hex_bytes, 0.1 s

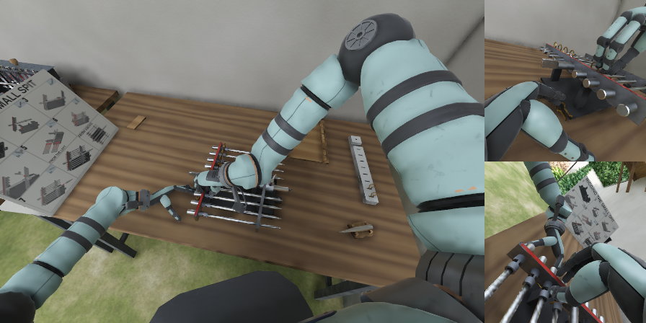R -94 507 293, -17 98 13, -95 -20 24, 16, tips 13 25 104, 18 54 105, 4 53 106. L -167 587 286, 82 46 -35, -39 0 -92, 81, tips 13 10 103, 18 -89 104, 3 -90 105. Base. Camera 612, 2 78 63, 100 -2 0

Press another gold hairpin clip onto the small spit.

800800800800800800CB48008008008008008008008008008048048208187D1801005800800800800800800800800800800800800
